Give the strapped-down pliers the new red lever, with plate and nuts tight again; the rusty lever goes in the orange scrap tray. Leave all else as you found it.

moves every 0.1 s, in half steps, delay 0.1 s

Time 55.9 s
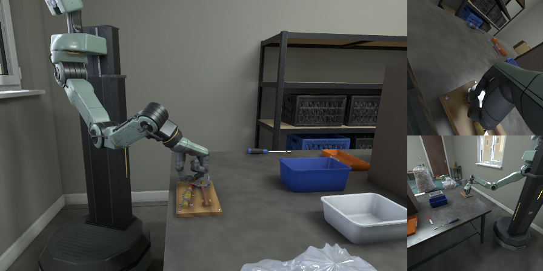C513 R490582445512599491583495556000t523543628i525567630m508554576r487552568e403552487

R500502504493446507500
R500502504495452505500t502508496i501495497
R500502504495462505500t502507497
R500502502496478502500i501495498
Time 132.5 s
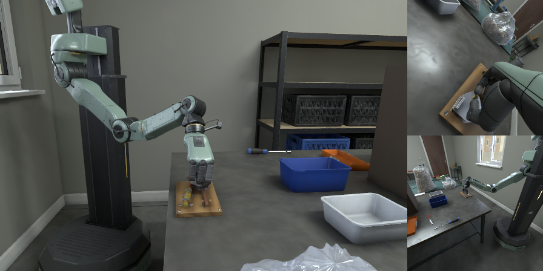C513 R495582440493599507515508402005t522539628i524573630m508552589r487548579e419550506

R498498502495534505500
R498498502498512502500m500500501
hold
R500500500
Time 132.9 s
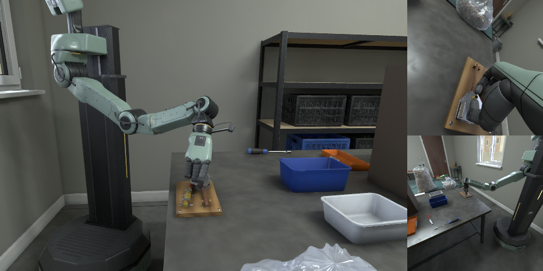C513 R495582441492599506486505401005t522539628i524574630m508552589r487548579e425542507

Rt500501500i500499500
R500500500500498500500t500504500i500496500
R500500500
R500500500500496500500t500504500i500496500
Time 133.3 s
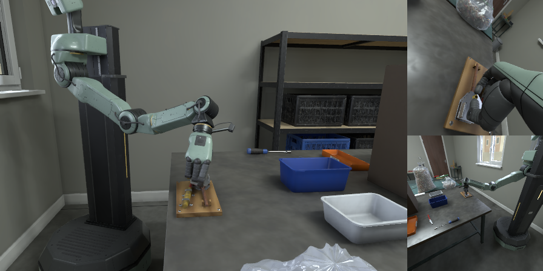C513 R495582441492599506487505401005t522539628i524574630m508552590r487548579e425542507

R500500500502492500500i501497500
R500500498504474498500t500500499i500499499m500500499
R500500498504454498500t501507496i501492496m500500497r500500498
R500500498505438495500t502514492i503487492m500500496r500500496
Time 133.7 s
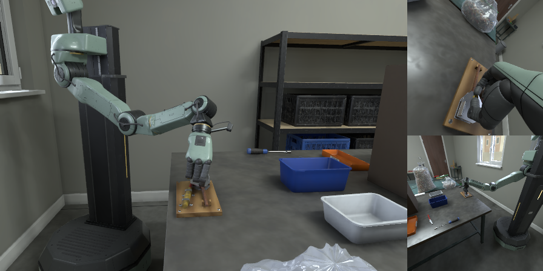C513 R495582441492599506497506400000t522543628i525570630m508552589r487548579e423545506

R502500498507428495500t502515492i503486492m500500496
R502500498507424495500t501514494i502486493m500500496r500500496
R502500500507422493500t502513494m500500496r500500497
R502502498507420495500t502512494i502487493m500500496r500500497
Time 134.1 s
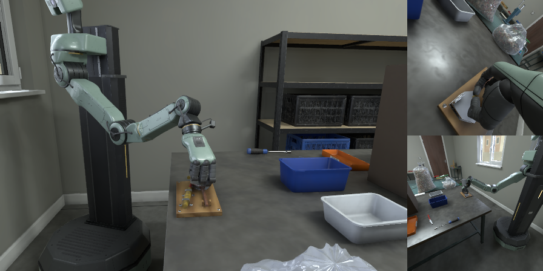C513 R495582440491599506548510413000t522544627i525568630m508552584r487548575e414554503

R502502498507420495500t502511495i502489494m500500496r500501497
R502502500507422495500t502509496i502490495m500500496r500501497
R502502500507424495500t501507496i501492495m500500496r500501497
R502502500507430495500t501507497i501493496m500501497r500501497
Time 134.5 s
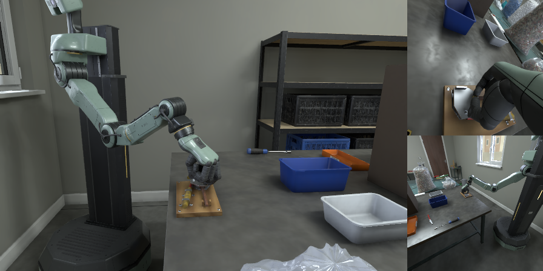C513 R496582440491599505590510457000t522544628i524568630m508552579r487549571e409554496

R502502502507440495500t501506497
R502502502506444497500t501507497m500502499r500501498
R502502502506446497500m500501499r500502499
R502502502504456498500
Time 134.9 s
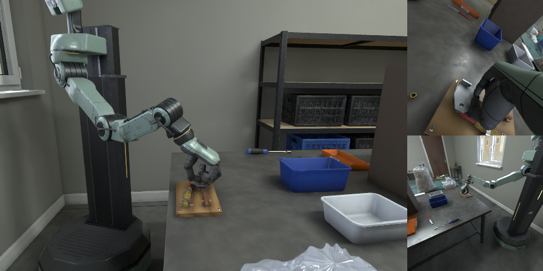C513 R496582440491599506600508505000t523544628i525568630m508554576r487550568e410543487

R502502502502468498500
R502502502502474498500
R502502502502476498500
R502502502502480500500
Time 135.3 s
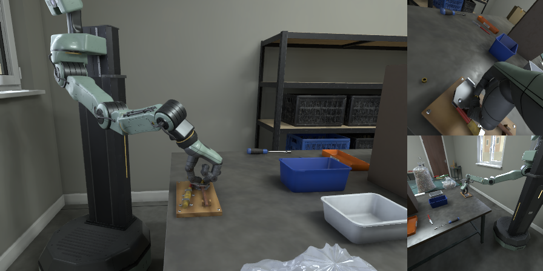C513 R497582440492599506594506533000t523543628i525568630m508554576r487552567e413531481

R500502502502488500500
Rt501508497i502492496
hold
hold
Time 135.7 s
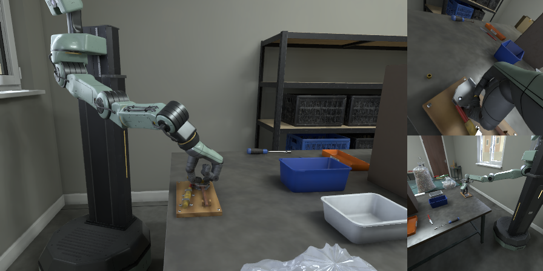C513 R497582440492599506591504542000t523543628i525568630m508554576r487552567e414522479

R500500500500500500500
hold
hold
hold
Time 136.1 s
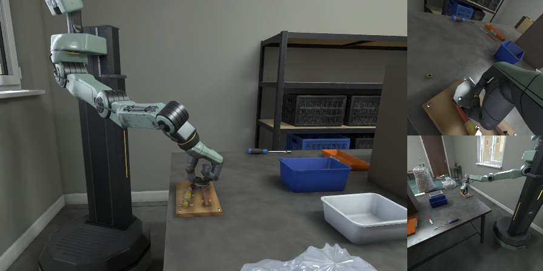C513 R497582440492599507590504543000t522544628i525568630m508554576r487552567e414522479

R500500500500500500500
hold
hold
hold
R500500502498502500500t501506497i500493496
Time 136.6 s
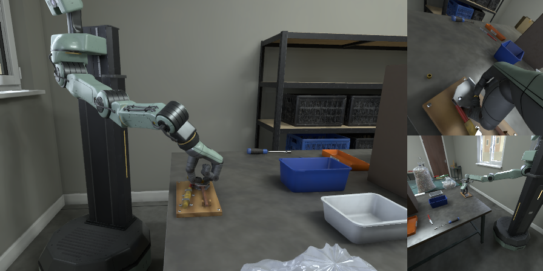C513 R497582440492599507590504543000t522544628i526568630m508554576r487552567e414522479

R502502502498506502500t500503499i500497498
R502502500498516502500t500499500i501500500
R500502500496526502500i500501500
R500502500496530502500i500502500
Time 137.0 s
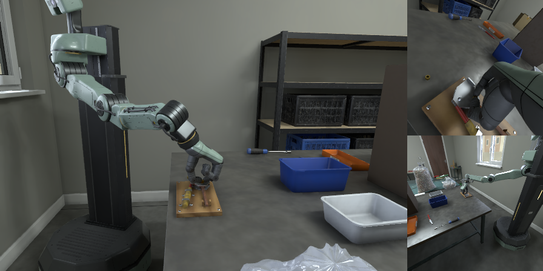C513 R497582440492599506593505537000t522543628i525568630m508554576r487552567e413527480

R498502500498536502500t500499500i500502500
R498502500496544502500t500498500i500503500
R498502500497548504500t501497500i500503500
R500500500497550504500
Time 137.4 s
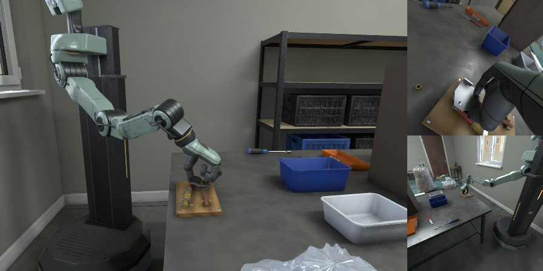C513 R496582440492599506599507510002t522541628i525570630m508554576r487552567e410542486

R498500500494556503500m500500501r500500501
R496500500493564505500t500500501i500501500m500499506r500498505
R498500500493572505500i499501500m500499507r500499506
R498500500493576505500m500500507r500499506
